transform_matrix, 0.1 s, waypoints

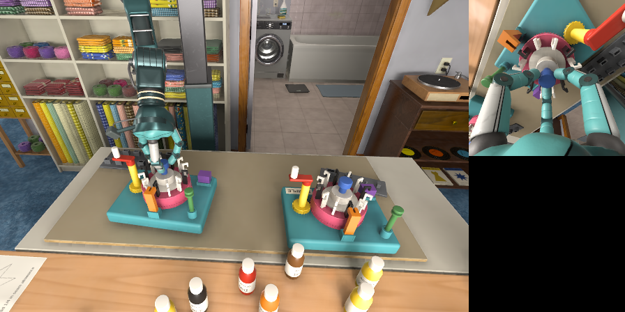R -32 556 155, 0 0 -100, -2 -100 0, 29, tips 0 -22 152, 20 11 152, -20 11 153. Base. Camera -168 1089 559, -8 -80 -59, -100 10 0
matrix: 1.000 -0.016 0.003 -0.032 -0.016 -1.000 0.001 0.556 0.003 -0.001 -1.000 0.155; gripper: 0.029; thumb: 0.000 -0.022 0.152; index: 0.020 0.011 0.152; middle: -0.020 0.011 0.153
base: 0.000 0.000 0.000

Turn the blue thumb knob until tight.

matrix: 0.998 -0.058 0.003 -0.033 -0.058 -0.998 0.001 0.555 0.003 -0.001 -1.000 0.155; gripper: 0.013; thumb: 0.000 -0.019 0.151; index: 0.016 0.009 0.151; middle: -0.015 0.009 0.151
